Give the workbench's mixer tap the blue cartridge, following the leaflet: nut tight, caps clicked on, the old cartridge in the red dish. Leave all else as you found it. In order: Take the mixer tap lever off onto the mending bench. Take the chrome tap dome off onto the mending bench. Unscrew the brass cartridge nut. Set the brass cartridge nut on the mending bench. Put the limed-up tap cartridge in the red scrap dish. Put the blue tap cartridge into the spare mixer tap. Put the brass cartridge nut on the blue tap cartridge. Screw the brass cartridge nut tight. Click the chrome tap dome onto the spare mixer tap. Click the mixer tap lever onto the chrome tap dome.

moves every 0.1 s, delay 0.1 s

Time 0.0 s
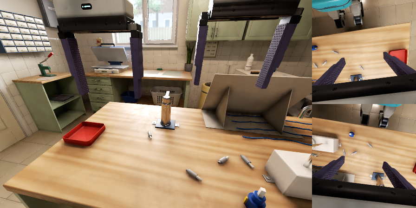C526 R540522318500600500402500518128e565480252 L471528317500600500402500517128e417480268 E510525

hold
R500498500 L500498500
R500494500e500494500 L500494500e500494500
R500488500e500487500 L500488500e500487500
R500483500e501481500 L500483500e500482500
R500478500e500480500 L500478500e500480500
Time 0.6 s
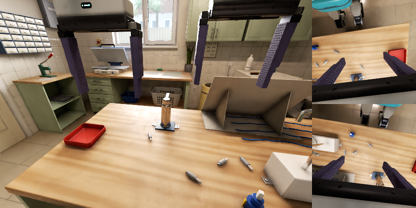C526 R540522318500600500402500518128e565481252 L471527317500600500402500517128e417481268 E510525

R500473500e498480502 L500474500e502479500
R500476500e498480501 L500476500e501479500
R500480500e500480500 L500479500e500479500
R500481500e500480500 L500480500e500480500
R500479500e500480500 L500480500e500480500
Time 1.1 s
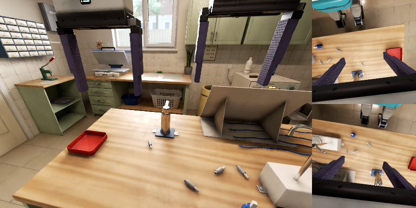C526 R540520318500600500402500518128e564482253 L471526317500600500402500517128e418481268 E510525

R500479500e499480500 L500479500e500480500
R500481500e500480500 L500480500e500480500
R500481500e500480500 L500481500e500480500
R500480500e500480500 L500481500e500480500
R500480500e500480500 L500480500e500480500
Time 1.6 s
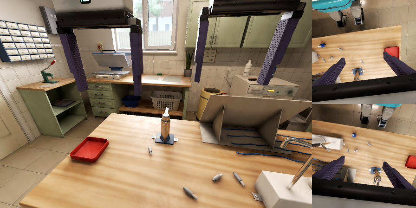C526 R540520318500600500402500518128e564482253 L471526317500600500402500517128e418481268 E510525

R500481500e501480500 L500480500e500480500
R500481500e501480500 L500481500e500480500
R500481500e500480500 L500482500e499480500
R500480500e500480500 L500481500e499480500
R500481500e501479499 L500481500e499480500
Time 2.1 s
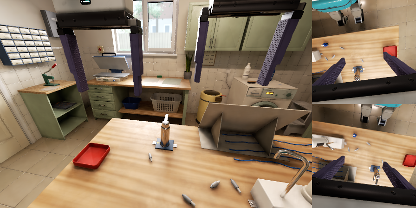C526 R540520318500600500402500518128e564482253 L471526317500600500402500517128e418481268 E510525

R500485500e502478498 L500484500e498480500
R500491500e502484498 L500491500e498486500
R500496500e501494499 L500497500
hold
hold
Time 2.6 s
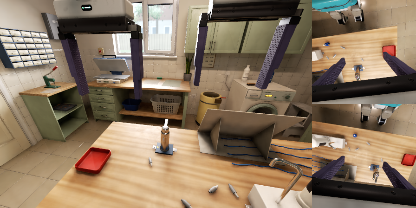C526 R540522318500600500402500518128e565480252 L471528317500600500402500517128e417480268 E510525

L500499500
hold
B500500499
B500500492
B500500479
R501500500 L501499500 B500500465
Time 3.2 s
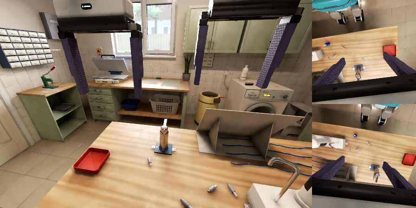C526 R540522318500600500402500518128e565480253 L471528317500600500402500517128e417480267 E510525

R502500500 B500500452
L502500500 B500500442
B500500434
R501500499 B500500429
B500500427
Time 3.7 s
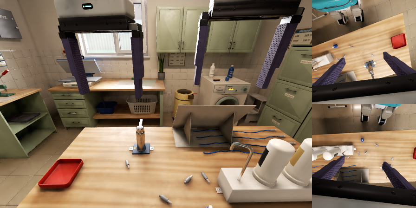C526 R540522318500600500402500518128e564480254 L471527317500600500402500517128e416480266 E510525

B500500427
B500500430
B500500436
B500500444
B500500455
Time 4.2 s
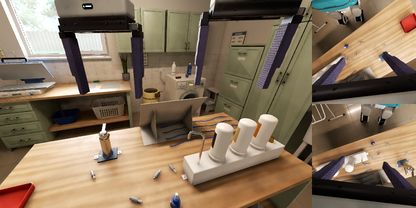C526 R540522318500600500402500518128e564480253 L471527317500600500402500517128e416480267 E510525

B500500468
R498500501 L499500500 B500500481
L498500500
hold
hold
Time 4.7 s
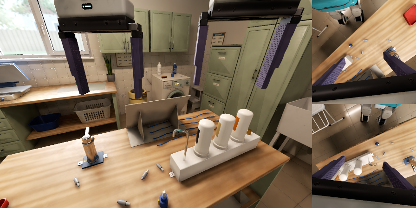C526 R540522318500600500402500518128e565480252 L471527317500600500402500517128e417480268 E510525

hold
hold
E506503
E526513
E556528
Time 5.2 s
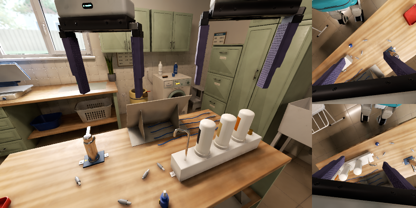C526 R541522318500600500402500519128e565480251 L472527317500600500402500519128e418480269 E511526

E581541
E587544
E570536
hold
hold
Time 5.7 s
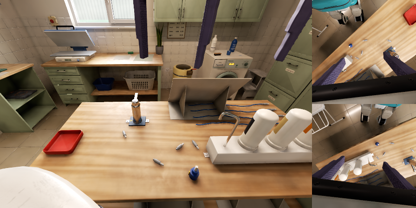C537 R572517297500600500416500554128e570476226 L508523321500600500416500554128e439476297 E533537

hold
hold
hold
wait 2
R506500492 L497506509500492500500e497506509
R514500484e519500484 L494513518500484500500e494513518
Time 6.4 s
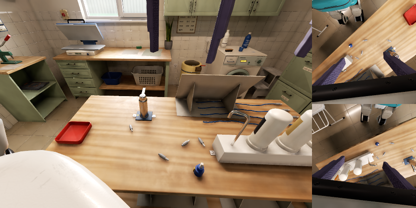C538 R574517294500600500418500557128e570475223 L511523322500600500417500556128e442475300 E535538

R522500475e531503476 L491520528500481500500e492516521
R528501469e536506471 L489524535500481500500e492516519
R531500465e532506468 L487527539500481500500e491519521
R531499464e530509469 L487527540500481500500e493518519
R530499465 L487528540500481500500
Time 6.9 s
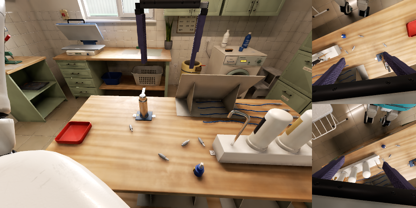C538 R588517278500600501418500557128e584477210 L505535339500600500403500523128e438484310 E535538

R529500467 L487528540501481500500e495517515
R524500472 L487528540501481500500e496520517
R519500478 L486527540501481500500e498519516
R514500484 L486527540501481500500e500521516
R509500489 L487528540500481500500e502520514
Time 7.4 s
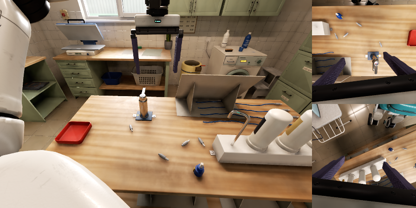C538 R602517263500600501418499557128e594481195 L498550361500600500401500487128e436494319 E535538

R504500495 L487528540500481500500e504521514
R501500499 L487527540501482500500e506522514
L487527539501482500500
L488526537501481500500
L490522532501481500500
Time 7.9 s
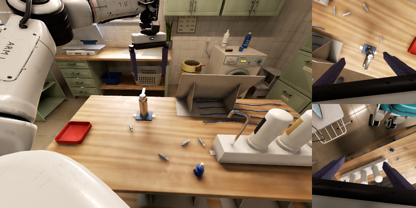C538 R603517261500600500418500557128e595481193 L490565382500600499412500453128e439505327 E535538

L492518526501481500500e512517509
L495512519501481500500e509514506
L497508512501479500500
L499503506501467500500
L499501502500454500500
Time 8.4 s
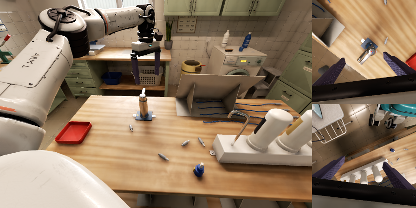C538 R603517261500600500418500557128e595481193 L487573393500600500438500422128e446513331 E535538

L500500501500449500500
L500500500500448500500
L500500500500447500500
L500500500500447500500
L500500500500447500500
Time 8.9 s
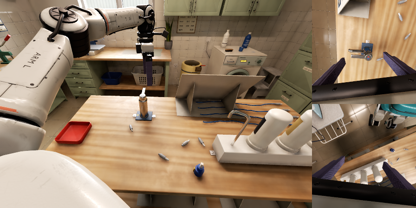C538 R603517261500600500418500557128e595481193 L487573393500600500529500404128e446513330 E535538

L500500500500447500500e498503501
L500499500500447500500
L500500500500447500500
L500500500500447500500
L500500499500447500500
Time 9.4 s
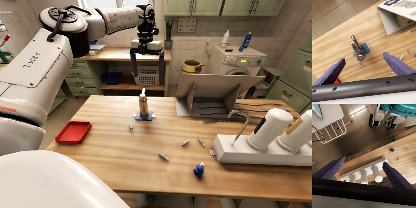C538 R603517261500600500418500557128e595481193 L487573393500600500596500473128e446513330 E535538

L500500500500447500500e499502501
L500500500500451500500
L500500500500469500500
L500500500
hold
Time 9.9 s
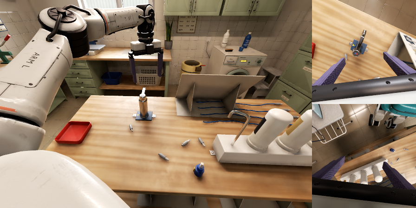C538 R603517261500600500418500557128e595481193 L487572393500600500587500549128e446513330 E535538

hold
L496511497500503500460
L492524493500505500460
L487536490500506500460e469514503
L485542489499507500500e469520503
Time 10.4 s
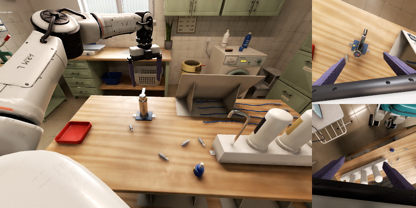C538 R603517261500600500418500557128e595481193 L484579391500600501590500544128e441514331 E535538

L486541490499507500460e476517502
L490535493500506500464
L495526496500504500500
L499517498
L500508499
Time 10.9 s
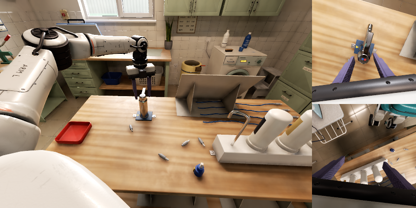C538 R603517261500600500418500557128e595481193 L479598387500600500594500535062e430522332 E535538

L500502500
hold
L501500500500500500466
hold
L500500500
hold
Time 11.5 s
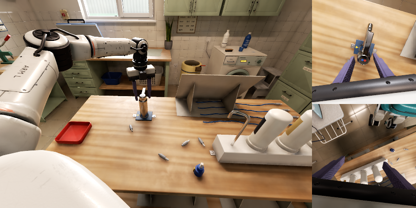C538 R603517261500600500418500557128e595481193 L479600387500600500594500535052e430523332 E535538

hold
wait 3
L501494500
L500488500
L498479499
L493478498
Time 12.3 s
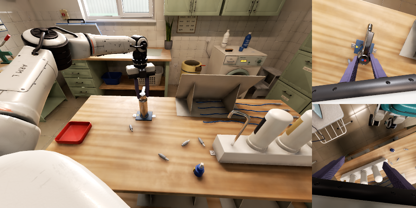C538 R603517261500600500418500557128e595481193 L479596387500600500594500535039e430522331 E535538

L477487495
L460500492
L455515491
L458526491e463520489
L465535493e470522490
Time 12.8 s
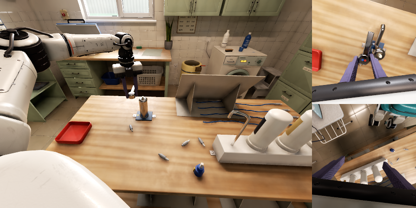C538 R603517261500600500418500557128e595481193 L463596384500600500594500535039e416523327 E535538

L470540494e477519491
L473543494
L476544494
L482543496
L489539498
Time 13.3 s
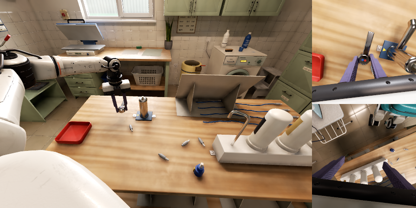C538 R603517261500600500418500557128e595481193 L448618380500600500594500535039e404533323 E535538

L495531500
L499524500
L500516500
L500510500
L500505500
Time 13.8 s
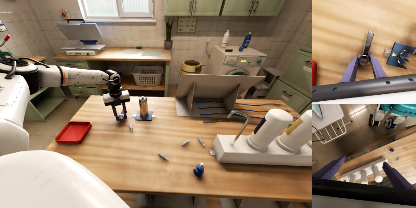C538 R603517261500600500418500557128e595481193 L445632380500600500594500535039e405537323 E535538

hold
hold
L500500500500500500523
hold
hold
hold
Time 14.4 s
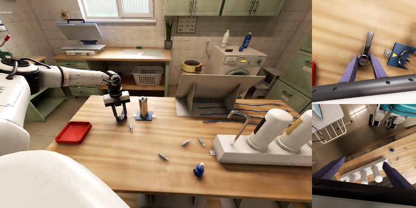C538 R603517261500600500418500557128e595481193 L445633380500600500594500535052e405538324 E535538

hold
hold
L500494500
L500483500
L503470500500503500504
L509458502500509500500
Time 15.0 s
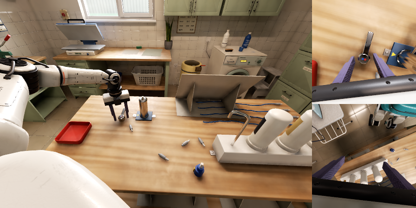C538 R603517261500600500418500557128e595481193 L445630380500600500594500535062e404537323 E535538

L516453504500514500500
L522454505500517500500
L526456505500519500500
L529456506499519500500
L533461507499519500500
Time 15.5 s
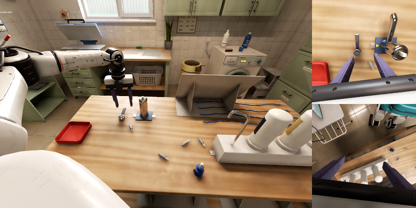C538 R603517261500600500418500557128e595481193 L455606382500600501600500509066e407531324 E535538

L540470508500519500500
L543484508500519500500
L542499509500519500500
L531514507500519500500
L515526504501519500500e514505505
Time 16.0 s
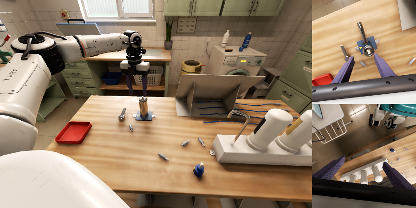C538 R603517261500600500418500557128e595481193 L475593386500600499596500473066e425526331 E535538

L503528501501519500500e502508502
L499521500500519499500e498508501
L499513500500514499500
L500505500501506500500
hold
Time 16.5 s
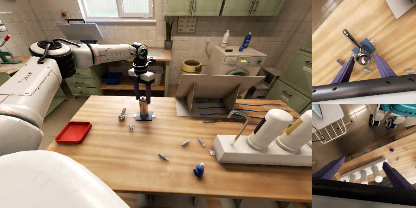C538 R603517261500600500418500557128e595481193 L479605387500600500582500443066e428529333 E535538

L499499500500500500500
L499500501500500500470
hold
hold
hold
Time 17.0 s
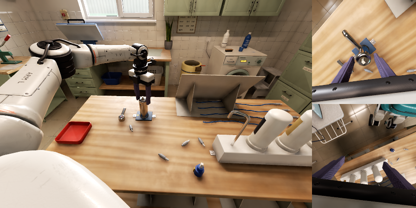C538 R603517261500600500418500557128e595481193 L479605387500600500581500442066e428529333 E535538

hold
L501500499
hold
hold
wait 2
L500494500
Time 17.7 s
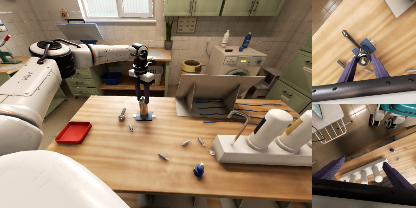C538 R603517261500600500418500557128e595481193 L479605387500600500581500442047e428529333 E535538

L500488500
L501480499
L502474498500501500500
L509475487499508500500
L518482475500515500500
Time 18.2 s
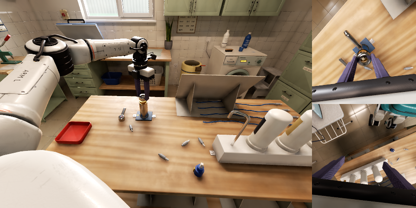C538 R603517261500600500418500557128e595481193 L480597387500600500581500441047e428526332 E535538

L524499467500518500500
L525516465499518500500
L522532469499519500500
L519542475499519500500
L516547479499519500500e508514504
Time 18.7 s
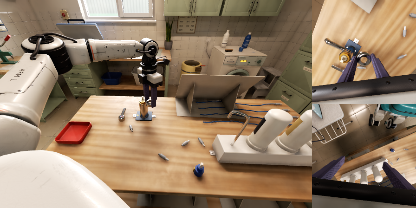C538 R603517261500600500418500557128e595481193 L491600371500600501558501419047e427526332 E535538

L514547481500519499500e509513504
L510545486500519499500
L506542491500517499500
L503535496500510499500
L501526499
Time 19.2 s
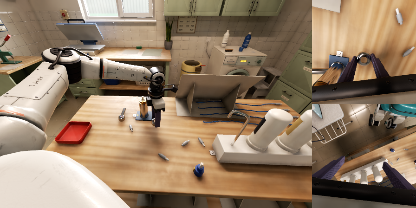C538 R603517261500600500418500557128e595481193 L498624362500600500526500404047e432535334 E535538

L500517500
L500511500
L500506501
hold
hold
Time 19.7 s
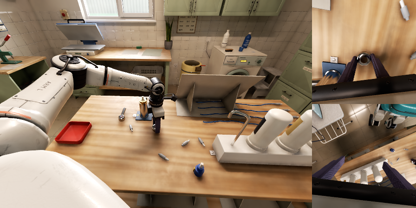C538 R603517261500600500418500557128e595481193 L498633362500600500524500403047e434539335 E535538

hold
L499501500500500500519
hold
hold
hold
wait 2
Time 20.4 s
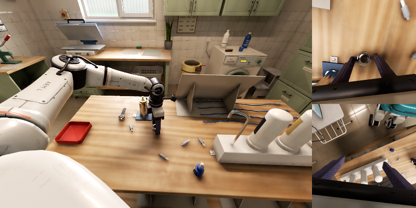C538 R603517261500600500418500557128e595481193 L498634362500600500524500403066e433539335 E535538

L500493500
L500483500500501500500
L499470502500506500492
L497458505500513500500
L494452509500518500500
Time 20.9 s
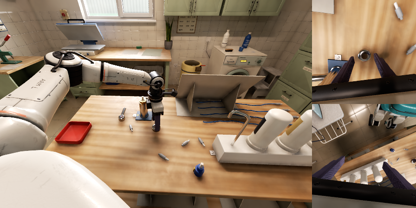C538 R603517261500600500418500557128e595481193 L497624363500600500518500402064e432536334 E535538

L489453515500519501500e493480496
L487454518499519501500
L486455520499519500500
L482460524500519500500
L477470531500519501500
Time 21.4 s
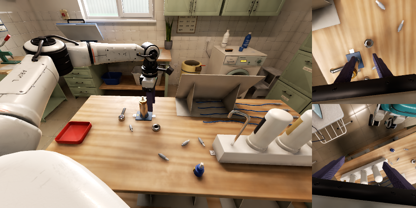C538 R603517261500600500418500557128e595481193 L491599372501600500482500402058e427527332 E535538

L475484534500519501500
L476500533500519501500
L482515525501519500500
L492526512501519500500
L498528503501519501500
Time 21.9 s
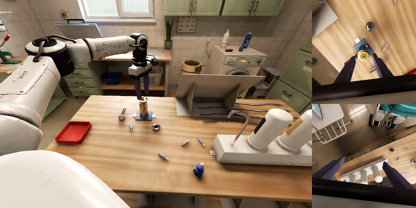C538 R603517261500600500418500557128e595481193 L479597387501600500448500414058e428528332 E535538

L500521500501519501500
L500512500500526500500
L500505500500539500500
L500501501500548500500e501498500
L500500500500550500500
